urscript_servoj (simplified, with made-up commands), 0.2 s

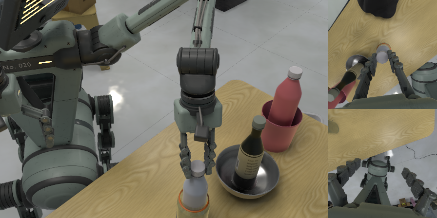R joints 135 15 -102 81 -48 98 -115, 481 10 1053, 0 0 -100, 0 -100 0, 116. L joints -19 130 27 97 123 -76 23, 544 362 973, 21 0 -98, 0 -100 0, 32. Torso joints 242. Camera 968 192 1573, -71 16 -69, 22 97 0
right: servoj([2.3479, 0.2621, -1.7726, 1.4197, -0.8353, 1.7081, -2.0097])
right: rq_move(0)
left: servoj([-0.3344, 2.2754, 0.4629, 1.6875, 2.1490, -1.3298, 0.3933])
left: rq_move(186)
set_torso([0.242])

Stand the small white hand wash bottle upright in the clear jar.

right: servoj([2.3484, 0.2635, -1.7724, 1.4214, -0.8353, 1.7078, -2.0091])
left: servoj([-0.3671, 2.2426, 0.4336, 1.7477, 2.1010, -1.2547, 0.4232])
left: rq_move(205)
